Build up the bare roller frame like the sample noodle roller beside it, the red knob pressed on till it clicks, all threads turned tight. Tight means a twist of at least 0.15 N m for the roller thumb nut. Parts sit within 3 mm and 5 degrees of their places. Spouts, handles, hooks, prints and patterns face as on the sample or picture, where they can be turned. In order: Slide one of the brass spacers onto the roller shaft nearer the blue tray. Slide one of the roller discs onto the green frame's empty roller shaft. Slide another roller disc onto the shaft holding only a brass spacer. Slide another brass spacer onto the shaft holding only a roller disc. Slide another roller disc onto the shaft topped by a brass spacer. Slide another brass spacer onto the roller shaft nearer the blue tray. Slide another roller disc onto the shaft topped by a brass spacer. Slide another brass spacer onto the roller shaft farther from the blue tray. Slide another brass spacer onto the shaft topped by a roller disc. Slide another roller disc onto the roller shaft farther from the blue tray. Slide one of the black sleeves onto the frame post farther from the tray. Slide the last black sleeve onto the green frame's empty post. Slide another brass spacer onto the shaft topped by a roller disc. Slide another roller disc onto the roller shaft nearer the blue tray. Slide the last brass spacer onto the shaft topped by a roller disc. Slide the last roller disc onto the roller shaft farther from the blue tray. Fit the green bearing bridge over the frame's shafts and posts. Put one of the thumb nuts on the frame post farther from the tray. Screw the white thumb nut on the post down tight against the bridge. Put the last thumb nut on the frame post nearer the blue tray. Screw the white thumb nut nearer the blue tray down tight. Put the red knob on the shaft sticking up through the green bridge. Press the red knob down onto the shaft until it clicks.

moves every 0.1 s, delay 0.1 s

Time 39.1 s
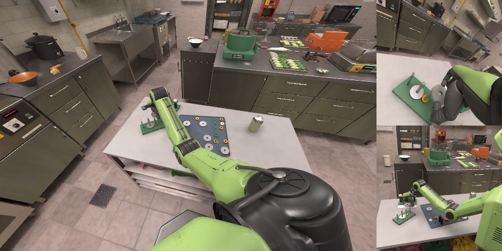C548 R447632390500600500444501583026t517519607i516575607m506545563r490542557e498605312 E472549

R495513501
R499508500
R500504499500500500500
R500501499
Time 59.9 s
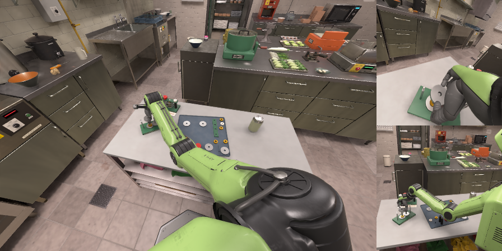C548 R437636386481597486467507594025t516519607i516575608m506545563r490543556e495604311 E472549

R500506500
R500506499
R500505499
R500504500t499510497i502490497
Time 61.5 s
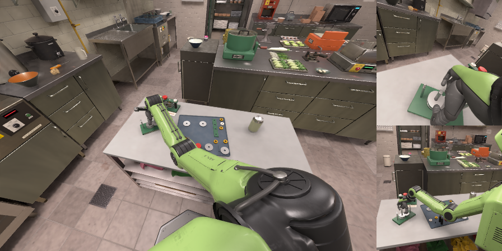C548 R437640386481597486467507594034t515513610i515581611m506544574r490540566e495605310 E472549

R500499500
R500493500
R502486500
R511477501501501500500
R523474503501503498500t501504497i501496497
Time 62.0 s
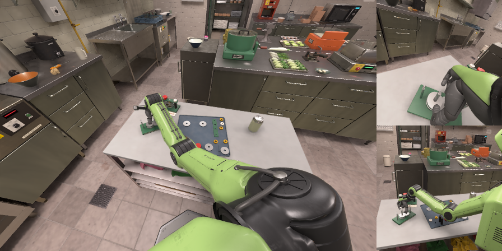C548 R438636386481597486467507594033t515513610i515581611m506543574r490540566e496605311 E472549

R540483505500505496500t502510497i501495497
R555495507500508495500t501506498
R563503507501511494500t501503499i501496500
R565505508501512494500t500502499i500495500
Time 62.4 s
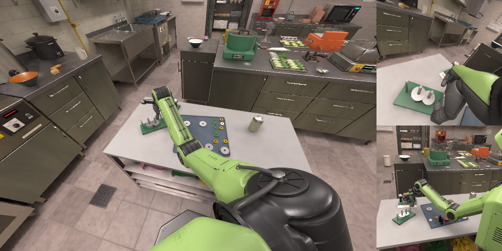C548 R457630389485598489477507597024t516521607i516576608m506543574r490540566e507610312 E472549

R566506508500513493500
R566507508499514493500t500499500i500499500
R566508509499515493500t500502499i500496498m500500499r500500499
R566509509499516493500t500499500i500499500m499500500r500500501
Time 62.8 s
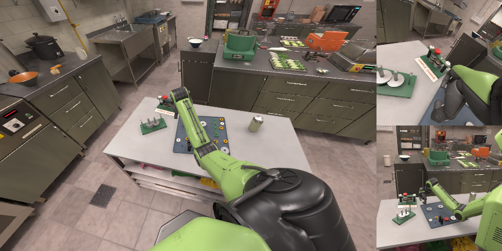C548 R486633392493599491498508600021t516522606i517572608m506543574r490540566e524614313 E472549

R567510508499517493500t500502499i500496499m500500499r500500499
R567511508499517493500t501500501i500501501m500500501r500500501
R567512508498518493500
R566513508497519494500
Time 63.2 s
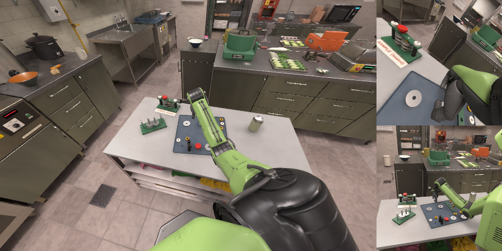C548 R515638396501600490524509597018t517523606i517569607m506543574r490540566e541613314 E472549

R565514508497518494500
R564514508497517494500
R557514507498515495500
R548513505498512496500
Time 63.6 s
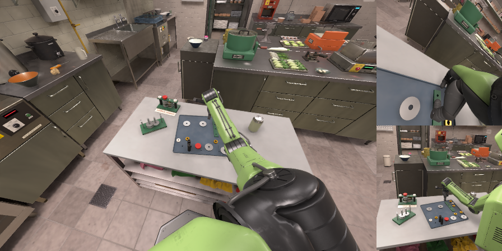C548 R543644400506599485550510586019t517523607i517570608m506543575r490540566e552608317 E472549

R536512503498507497500
R524511502499504498500
R513509501
R505506500500500499500
